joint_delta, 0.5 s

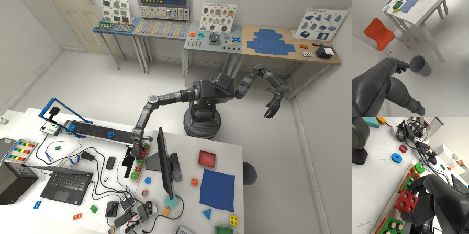R joints -43 101 68 64 92 -60 0, 567 -657 69, 0 0 -100, 96 -28 0, 47, tips 14 14 124, 24 77 126, 6 76 125, -10 43 56, -22 42 51. L joints 105 139 -74 127 123 -68 -39, 247 471 73, 1 0 -100, -91 42 0, 96, tips 15 12 123, 21 -106 124, 4 -106 125, -13 -107 122, -28 -104 102. Torso joints 87. Base. Camera 830 -355 1163, -47 -1 -88, 5 100 -3

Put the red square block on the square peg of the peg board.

R496500498499502506499486t501508499i500496499m500496499r500500500l500500500 B500500500
